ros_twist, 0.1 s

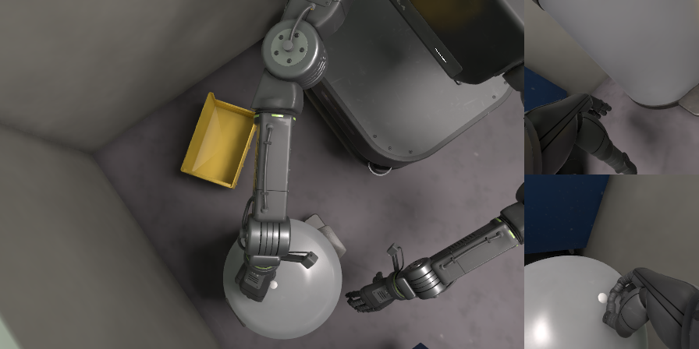R 602 213 384, -14 16 -98, 89 45 -5, 0, tips 14 34 89, 17 42 90, 5 37 56, -8 35 50, -18 34 45. L 424 401 156, 0 0 -100, -100 0 0, 81, tips 13 10 103, 18 -89 104, 3 -90 105, -11 -90 102, -24 -88 86. Camera 536 99 1225, -6 -8 -99, -81 58 0

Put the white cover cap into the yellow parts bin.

right_twist: {linear: {x: -0.001, y: -0.002, z: 0.016}, angular: {x: 0.00, y: 0.00, z: 0.00}}
right_gripper: {position: 0.000}
right_thumb: {thumb_x: -0.002, thumb_y: -0.038, thumb_z: 0.004}
right_index: {index_x: 0.000, index_y: 0.039, index_z: 0.006}
right_middle: {middle_x: 0.000, middle_y: -0.005, middle_z: 0.017}
right_ring: {ring_x: 0.001, ring_y: -0.003, ring_z: 0.016}
right_little: {little_x: 0.000, little_y: 0.000, little_z: 0.000}
left_twist: {linear: {x: 0.000, y: 0.000, z: 0.000}, angular: {x: 0.00, y: 0.00, z: 0.00}}
left_gripper: {position: 0.081}
left_thumb: {thumb_x: 0.000, thumb_y: 0.000, thumb_z: 0.000}
left_index: {index_x: 0.000, index_y: 0.000, index_z: 0.000}
left_middle: {middle_x: 0.000, middle_y: 0.000, middle_z: 0.000}
left_ring: {ring_x: 0.000, ring_y: 0.000, ring_z: 0.000}
left_little: {little_x: 0.000, little_y: 0.000, little_z: 0.000}
